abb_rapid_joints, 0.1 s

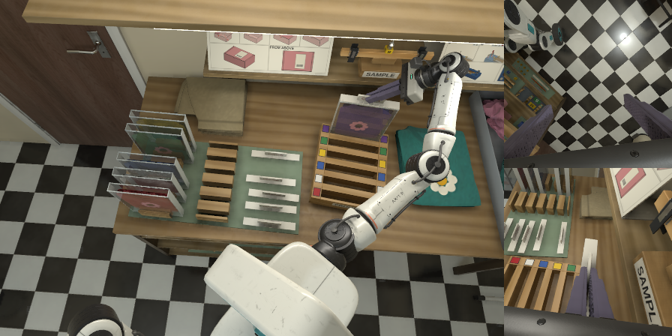R joints 60 106 -49 41 -53 103 -83, 249 -729 318, 56 32 -77, 50 -87 0, 5. L joints 129 -3 84 104 55 91 81, 259 529 332, 8 -6 -100, -7 100 -6, 128. Torso joints 391. Base. Camera 109 22 1253, 26 -29 -92, -74 -67 -1
T_ROB_R: MoveAbsJ [60.5,106.3,-48.6,40.5,-53.3,103.1,-82.8], vmax, fine, tool0;
T_ROB_R: g_MoveTo 4.7;
T_ROB_L: MoveAbsJ [128.6,-2.5,83.9,104.4,54.6,91.4,80.8], vmax, fine, tool0;
T_ROB_L: g_MoveTo 128.0;
Set_torso [391.2];
Set_base [0.0,0.0,0.0];

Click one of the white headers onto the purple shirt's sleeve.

T_ROB_R: MoveAbsJ [66.5,107.1,-59.1,40.6,-49.1,100.9,-86.2], vmax, fine, tool0;
T_ROB_R: g_MoveTo 0.0;
T_ROB_L: MoveAbsJ [128.6,-2.4,84.0,104.3,54.6,91.4,80.8], vmax, fine, tool0;
